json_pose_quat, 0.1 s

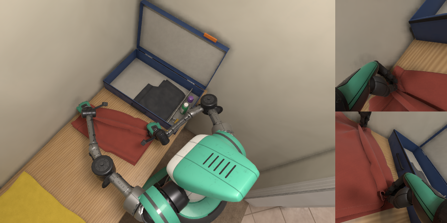R 406 -51 44, 2 1 -100, 96 -27 2, 0, tips 11 38 124, 23 47 124, 3 50 126, -10 43 56, -22 42 51. L 747 170 40, 1 -1 -100, -100 7 -1, 0, tips 17 -35 126, 25 -48 125, 8 -48 126, -10 -43 56, -22 -42 50. Base. Camera 104 269 1265, 26 -37 -89, -63 -77 14
{"right": {"position": [0.406, -0.051, 0.044], "rotation": [0.003, 0.795, 0.606, 0.009], "gripper": 0.000, "thumb": [0.011, 0.038, 0.124], "index": [0.023, 0.047, 0.124], "middle": [0.003, 0.050, 0.126], "ring": [-0.010, 0.043, 0.056], "little": [-0.022, 0.042, 0.051]}, "left": {"position": [0.747, 0.170, 0.040], "rotation": [0.002, -0.682, 0.731, -0.007], "gripper": 0.000, "thumb": [0.017, -0.035, 0.126], "index": [0.025, -0.048, 0.125], "middle": [0.008, -0.048, 0.126], "ring": [-0.010, -0.043, 0.056], "little": [-0.022, -0.042, 0.050]}, "base": [0.000, 0.000, 0.000]}

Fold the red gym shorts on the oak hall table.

{"right": {"position": [0.406, -0.060, 0.033], "rotation": [0.001, 0.802, 0.597, 0.004], "thumb": [0.017, 0.061, 0.115], "index": [0.020, 0.038, 0.120], "middle": [0.005, 0.038, 0.119], "ring": [-0.010, 0.043, 0.055], "little": [-0.022, 0.041, 0.051]}, "left": {"position": [0.750, 0.168, 0.032], "rotation": [0.004, -0.682, 0.731, -0.007], "thumb": [0.018, -0.062, 0.115], "index": [0.020, -0.038, 0.121], "middle": [0.004, -0.037, 0.120], "ring": [-0.011, -0.043, 0.056], "little": [-0.021, -0.042, 0.050]}}
